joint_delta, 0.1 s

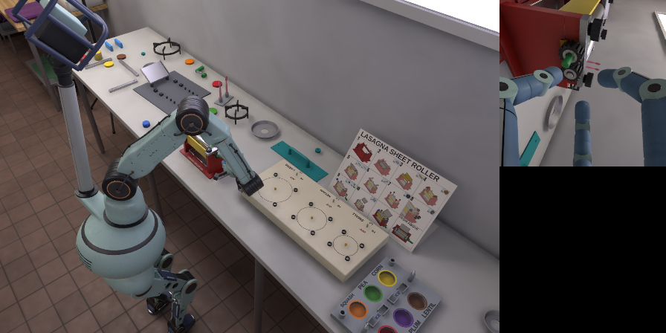R joints 43 35 112 66 92 -136, 389 -90 146, 33 91 -24, 44 8 90, 40, tips 0 -32 146, 23 13 146, -22 13 146. Torso joints 261. Base. Camera -411 -1020 1250, 52 51 -69, 70 -71 0

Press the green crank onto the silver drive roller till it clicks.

R496452496485457706488t500508498i493496498m507496498 B500500500
